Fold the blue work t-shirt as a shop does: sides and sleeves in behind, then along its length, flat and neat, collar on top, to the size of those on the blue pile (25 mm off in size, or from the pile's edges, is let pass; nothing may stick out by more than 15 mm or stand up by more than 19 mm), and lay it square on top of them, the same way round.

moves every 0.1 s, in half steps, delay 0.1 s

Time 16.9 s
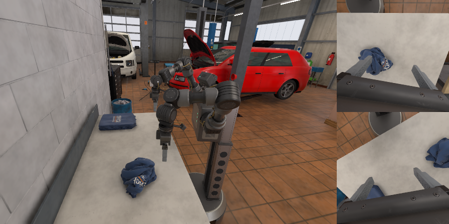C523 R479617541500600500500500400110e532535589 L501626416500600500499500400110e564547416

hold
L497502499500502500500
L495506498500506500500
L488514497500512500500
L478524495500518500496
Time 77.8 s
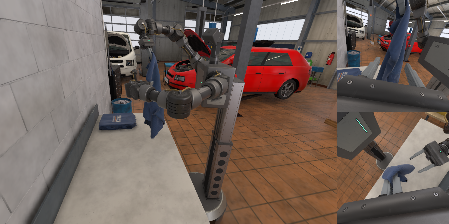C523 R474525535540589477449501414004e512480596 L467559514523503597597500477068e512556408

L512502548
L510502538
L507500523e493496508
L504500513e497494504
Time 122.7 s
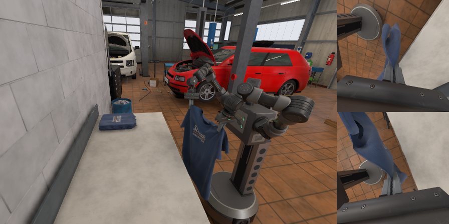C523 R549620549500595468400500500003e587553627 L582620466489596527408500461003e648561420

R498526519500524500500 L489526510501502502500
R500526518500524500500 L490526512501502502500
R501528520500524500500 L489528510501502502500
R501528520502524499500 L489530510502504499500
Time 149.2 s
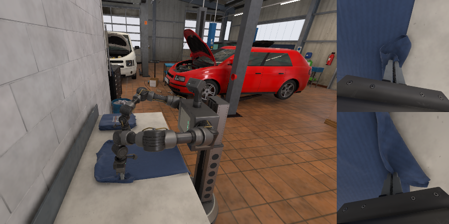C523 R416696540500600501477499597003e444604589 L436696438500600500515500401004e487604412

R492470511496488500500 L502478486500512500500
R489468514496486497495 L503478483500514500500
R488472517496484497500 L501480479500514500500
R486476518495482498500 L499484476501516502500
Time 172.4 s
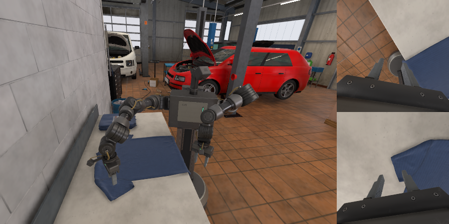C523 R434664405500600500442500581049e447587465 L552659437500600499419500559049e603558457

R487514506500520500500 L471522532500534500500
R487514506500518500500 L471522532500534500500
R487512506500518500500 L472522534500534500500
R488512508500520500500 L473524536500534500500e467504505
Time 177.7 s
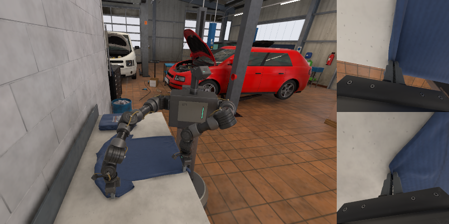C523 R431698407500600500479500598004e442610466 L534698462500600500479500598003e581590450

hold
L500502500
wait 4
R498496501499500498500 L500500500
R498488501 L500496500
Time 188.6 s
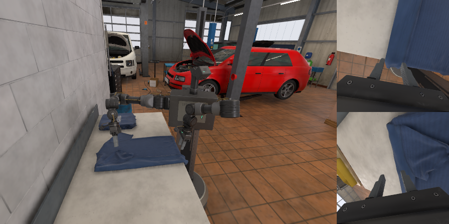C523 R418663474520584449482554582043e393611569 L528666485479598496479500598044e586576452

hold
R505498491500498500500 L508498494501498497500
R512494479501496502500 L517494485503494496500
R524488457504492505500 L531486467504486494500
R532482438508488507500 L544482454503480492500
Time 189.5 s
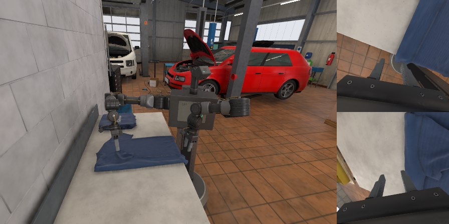C523 R426658457521588458469547583043e391603543 L540662474487599496461499592044e600572450

R544480440510480511500 L559480449505468487500
R545482456510480511500e530450412 L555480453505470487500
R546486475510478511500e527448433 L553484458504470489500e539478507
R543488488507476510500e525452450 L549488463504468494500e539472512
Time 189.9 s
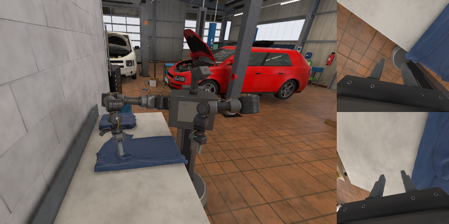C523 R437654444519593469452536580043e398592518 L553657461498600499440500580044e613567451

R544492499507472510500e524460459 L547492468501468497500e541478511
R545490500504470509500e526458463 L542492468499466498500
R545492500504468509500e527458464 L540492469500466500500
R544492499504468509500e529460464 L540492472500468500500
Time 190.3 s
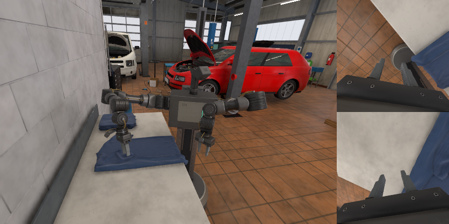C523 R446652443518596477435529570043e403584510 L562655455500600500423500564044e621564453

R542494499505468511500e531464463 L540492472500468500500
R540492500505468511500e531470463 L537492475500466500500
R540494500504468509500e533468464 L535492476500466500500
R540494500504468509500e537460466 L534494479499466498500
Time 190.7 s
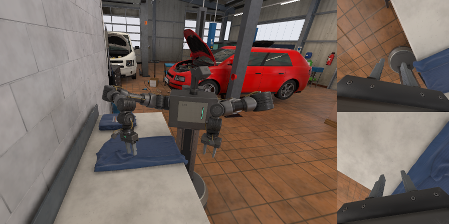C523 R454651443515598484419522554043e409577503 L570653449500600500410500543044e629564453

R540496500504468509500 L536494478499468498500e528490511
R540494500504470509500 L534494479500468500500e526482516
R538494499505470511500 L534494479500466500500e527484514
R538496499505468511500 L532496480500466500500
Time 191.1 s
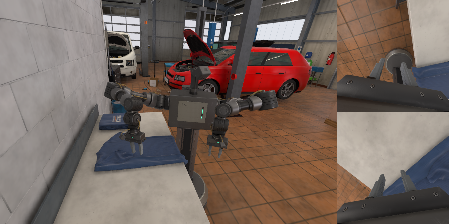C523 R463650443512599490407514535043e417571496 L577652445500600500402500521044e635562456

R540498500506468508500 L532496480500466500500
R540498500506468508500 L534498479500468500500
R539496499504468509500 L534498479500468500500
R540496500504468509500e552470470 L534498479500466500500
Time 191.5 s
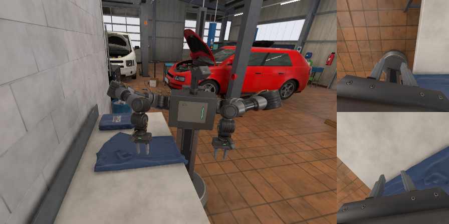C523 R470649443506600496401507514043e426567488 L584652440500600501400500498044e641563457

R540498500504470509500e557462475 L535498481499466498500
R540498500504470509500e555468475 L535498481497468499500
R540500500503468505500e545482478 L537498480498470501500
R542500499501466502500 L536500478500472500500e521494512
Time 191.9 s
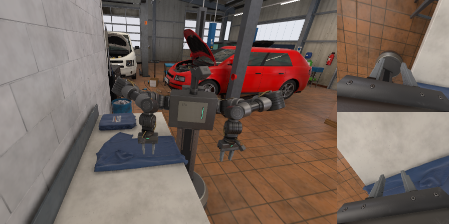C523 R479649443500600500400500492043e436561483 L591651436500600500403500474044e647564458

R543500501500466500500 L536500478500472500500e514484515
R545502505500466500500 L534498479500472500500e513486514
R544502508500468500500 L535498481500472500500
R545502509500466500500 L537498480500472500500
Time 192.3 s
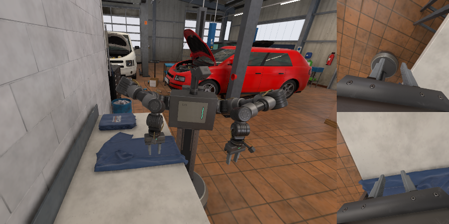C523 R486649443500600500404500471043e441560481 L597651432500600500409500458044e649562460

R545504509500466500500 L537500480500472500500
R543504510499466498500 L535502481500472500500
R544504512499468498500e523504484 L535500481499472498500
R545504514500468500500e525506483 L535500481499472498500
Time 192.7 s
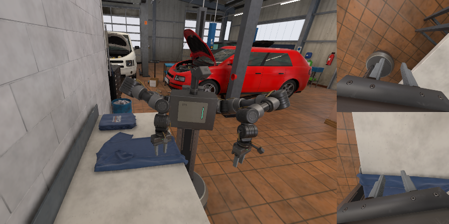C523 R496650445500600500416500446043e448559477 L606651428500600500421500439044e654564462

R545506514500466500500e530504483 L535498481500472500500
R545508514500466500500 L537500480500472500500
R545506516500466500500 L537500480500472500500
R545506518500468500500 L536500482499472498500
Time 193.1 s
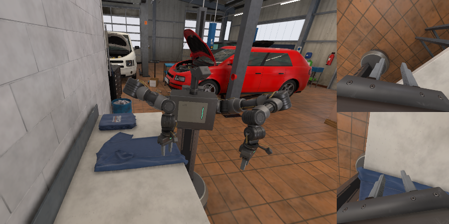C523 R506651448500600500430500428043e454560474 L613651424500600500435500424044e658566463

R545508518500466500500 L536498482499472498500
R545510518500466500500 L536498482500472500500
R541508516500470500500 L532500484500474500500
R536506514500474500500 L527500487500478500500
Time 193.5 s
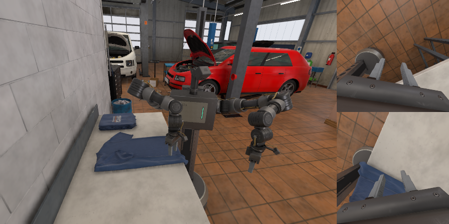C523 R515653452500600500449499414043e462560471 L620651420500600501451501413044e661567464

R525506510500482500500 L520500490498484501500
R515504508500488500500 L511500495498490501500
L505500497
hold
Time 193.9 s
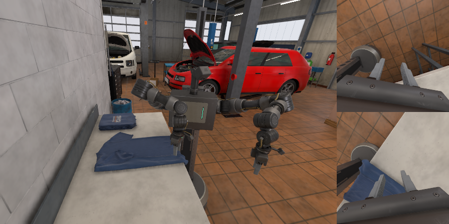C523 R520654453499600499460499408043e465560470 L624651418500600500460500408044e662568464

hold
hold
hold
B500500499
B500500496
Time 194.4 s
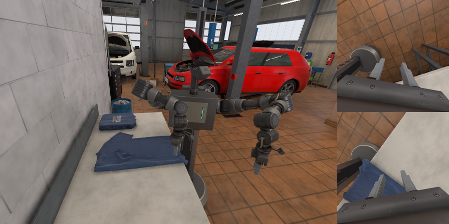C523 R519654453499600499460499408043e465560470 L624651418500600500460500408044e662568464

B500500492
B500500487
B500500482
B500500478
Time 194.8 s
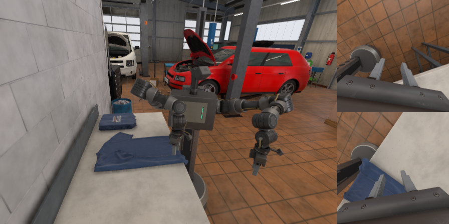C523 R516654455499600499457499410043e462560473 L619651416500600500457500410044e659568461

L497498499 B500500474
B500500470
B500500466
R498500501 L498500501 B500500462
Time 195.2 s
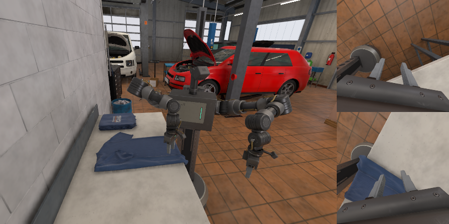C523 R507654458499600500449499414043e455560481 L607651410500600500449500414044e650568452

B500500458
B500500454
L498500501 B500500450
B500500446
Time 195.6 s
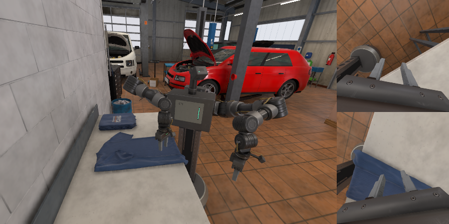C523 R494654465499600500438499421043e445560495 L586651405500600500439500421044e635568440

B500500443
R499500503 B500500440
B500500437
B500500433
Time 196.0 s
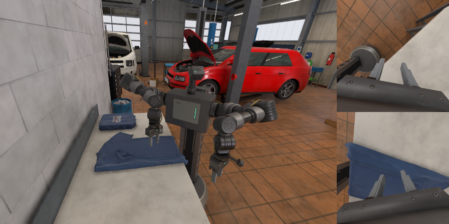C523 R478654477499600500426499433043e435560515 L558651401500600500426500433044e612568427

L498498501 B500500431
B500500427
R498500501 B500500425
B500500422
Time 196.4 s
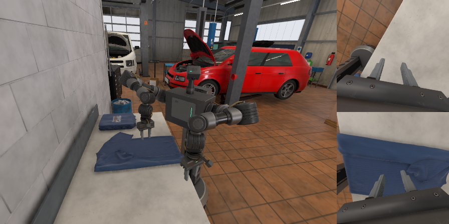C523 R462654494499600500413499450043e428560540 L525651403500600500413500450044e583568418

L498500501499502498500 B500500421
B500500419
L501500502500500500500 B500500415
B500500414
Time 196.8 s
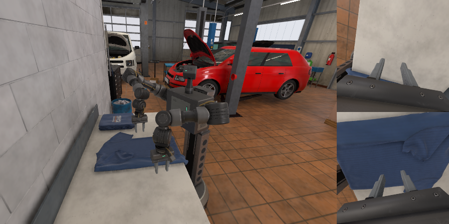C523 R449654518499600500404499472043e427560570 L488651414501600500404500473044e548568415

B500500414
L500498500 B500500412
B500500411
B500500409
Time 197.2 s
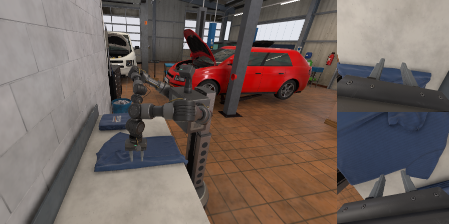C523 R441654545499600500400499497043e433560602 L453651435500600500400500498044e511568421

B500500410
B500500409
B500500409
B500500409
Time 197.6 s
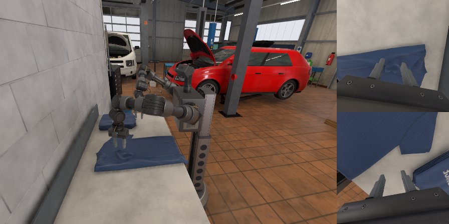C523 R441654575499600500403499524043e448560632 L424651466500600500403500524044e476568437

B500500409
B500500410
B500500410
B500500412
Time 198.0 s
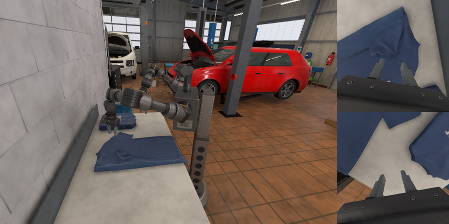C523 R449654604500600500412499548043e470560656 L403651503500600500412500548044e446568461

B500500412
B500500415
B500500415
B500500417
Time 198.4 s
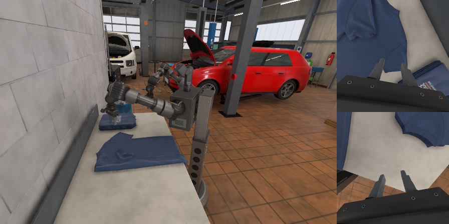C523 R463654628500600501427499569043e497560674 L394651542500600500428500569044e424568491

B500500420
B500500422
B500500424
B500500426
